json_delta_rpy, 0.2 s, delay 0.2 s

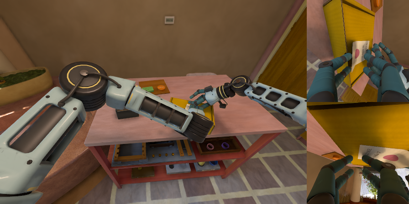R 635 -115 104, 26 68 -69, -96 22 -14, 19, tips 19 -18 131, 19 17 131, -19 18 131, -19 -18 131. L 530 -107 103, 77 -15 -61, 60 -12 79, 26, tips 18 21 131, 19 -21 131, -19 -24 132, -19 21 131. Base. Head 10 41. Camera 135 13 512, 74 13 -66, 17 -99 0

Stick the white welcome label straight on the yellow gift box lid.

{"right": {"grip": 0.22, "index": {"index_x": 0.0, "index_y": 1.1, "index_z": 0.2}}, "left": {"position": {"x": 0.5, "y": 0.9, "z": 0.0}, "middle": {"middle_x": 0.0, "middle_y": 1.9, "middle_z": 0.1}}}
